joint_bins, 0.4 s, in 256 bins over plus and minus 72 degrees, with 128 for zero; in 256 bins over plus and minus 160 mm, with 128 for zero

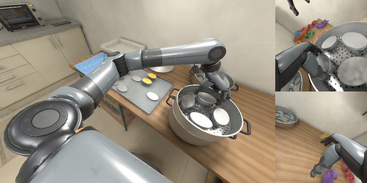R joints 81 138 -63 116 -76 72 -152, 400 -442 309, 1 0 -100, 90 -43 1, 96, tips 17 -13 122, 29 106 123, 6 107 125, -18 107 121. L joints 78 32 -57 94 100 -69 -26, 519 -121 151, 0 -2 -100, 16 99 -2, 81, tips 17 2 124, 28 -96 125, 6 -95 125, -14 -42 56. Torso joints 569. Base. Camera 118 38 501, 57 32 -76, 49 -87 0

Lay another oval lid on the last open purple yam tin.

128 128 128 128 128 128 128 255 128 128 128 128 128 128 128 128 128 128 128 128 128 128 128 128 128 128 128 233 128 131 128 128 126 128 128 124 128 128 129 130 128 128 128 128
